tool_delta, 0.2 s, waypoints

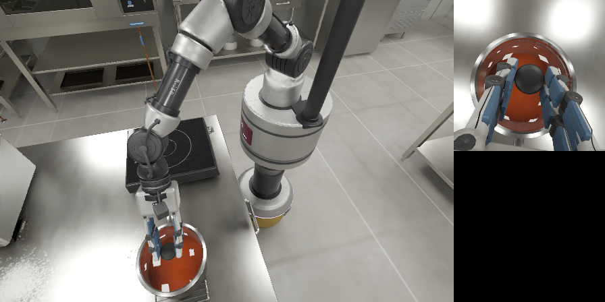R -144 573 174, 8 83 -55, -99 0 -14, 39. Camera 1604, 0 77 63, 100 0 0

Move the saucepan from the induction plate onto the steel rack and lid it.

R497500504500500500491
